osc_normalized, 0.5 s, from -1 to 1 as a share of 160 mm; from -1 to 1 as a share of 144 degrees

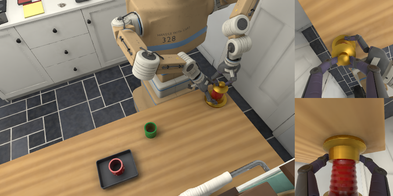R 420 61 31, 46 54 -71, -76 65 0, 72, tips 0 -44 146, 0 45 146. L 420 65 129, -1 0 -100, -42 -91 0, 24, tips 0 20 145, 0 -20 146. Base. Camera 811 -465 860, -53 19 -82, 41 91 -5

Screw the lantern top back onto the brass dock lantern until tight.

[0.004, -0.004, 0.001, 0.000, 0.000, 0.000, -0.46, 0.000, -0.273, 0.044, 0.000, 0.348, 0.086, 0.015, 0.001, 0.100, -0.002, -0.001, 0.004, 0.30, 0.000, 0.243, 0.080, 0.000, -0.306, 0.129, 0.000, 0.000, 0.000]
